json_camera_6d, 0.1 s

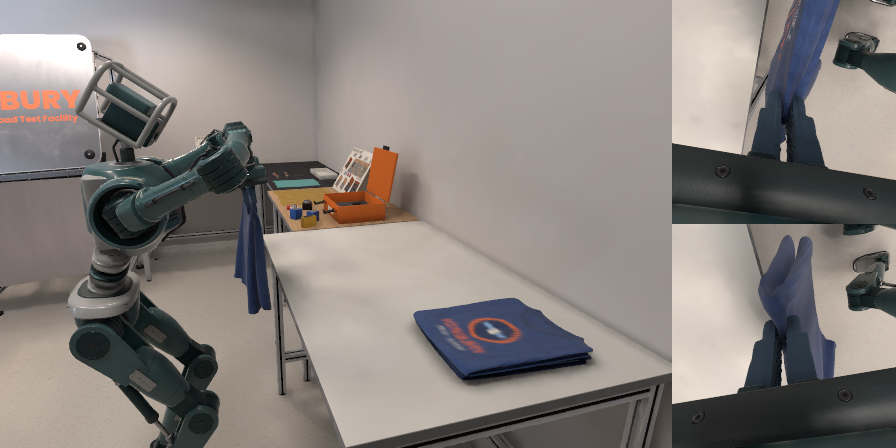R -246 -43 1258, 11 94 31, -95 19 -23, 7. L -300 -100 1446, 12 94 31, -95 20 -24, 7. Base. Camera 581, -1 -96 -28
{"right": {"position": [-0.246, -0.043, 1.258], "rotation": [0.280, 0.269, -0.922, -0.953, 0.191, -0.234], "gripper": 0.007}, "left": {"position": [-0.300, -0.100, 1.446], "rotation": [0.286, 0.267, -0.920, -0.951, 0.196, -0.239], "gripper": 0.007}, "base": [0.000, 0.000, 0.000]}

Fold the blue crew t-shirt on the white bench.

{"right": {"position": [-0.247, -0.029, 1.261], "rotation": [0.280, 0.269, -0.921, -0.955, 0.180, -0.237], "gripper": 0.004}, "left": {"position": [-0.300, -0.086, 1.452], "rotation": [0.286, 0.268, -0.920, -0.952, 0.185, -0.242], "gripper": 0.006}, "base": [0.000, 0.000, 0.000]}
